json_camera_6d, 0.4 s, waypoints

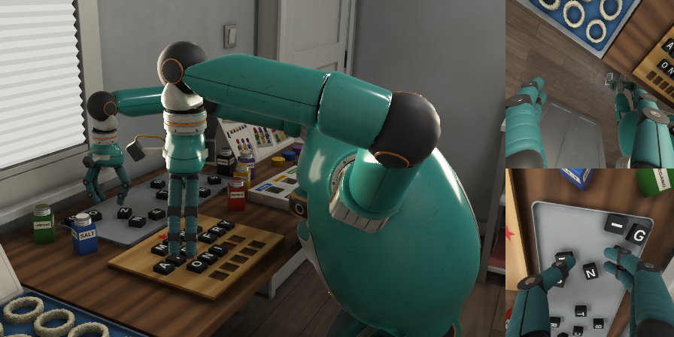R -361 74 1375, -1 95 32, -95 -11 28, 41, tips 0 -30 145, 12 28 147, -12 28 147. L -98 84 821, -2 95 33, -2 -33 95, 126, tips 0 75 145, 12 -74 147, -12 -74 147. Base. Camera 606, 2 -95 -32
{"right": {"position": [-0.361, 0.074, 1.375], "rotation": [-0.298, 0.306, -0.904, -0.954, -0.110, 0.278], "gripper": 0.041, "thumb": [0.000, -0.030, 0.145], "index": [0.012, 0.028, 0.147], "middle": [-0.012, 0.028, 0.147]}, "left": {"position": [-0.098, 0.084, 0.821], "rotation": [-1.000, -0.013, -0.023, -0.018, -0.326, 0.945], "gripper": 0.126, "thumb": [0.000, 0.075, 0.145], "index": [0.012, -0.074, 0.147], "middle": [-0.012, -0.074, 0.147]}, "base": [0.000, 0.000, 0.000]}

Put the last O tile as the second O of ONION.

{"right": {"position": [-0.413, 0.074, 1.416], "rotation": [-0.687, 0.225, -0.691, -0.727, -0.240, 0.644], "gripper": 0.040, "thumb": [0.000, -0.030, 0.145], "index": [0.012, 0.028, 0.147], "middle": [-0.012, 0.028, 0.147]}, "left": {"position": [-0.098, 0.084, 0.822], "rotation": [-1.000, -0.013, -0.023, -0.018, -0.326, 0.945], "gripper": 0.126, "thumb": [0.000, 0.075, 0.145], "index": [0.012, -0.074, 0.147], "middle": [-0.012, -0.074, 0.147]}, "base": [0.000, 0.000, 0.000]}
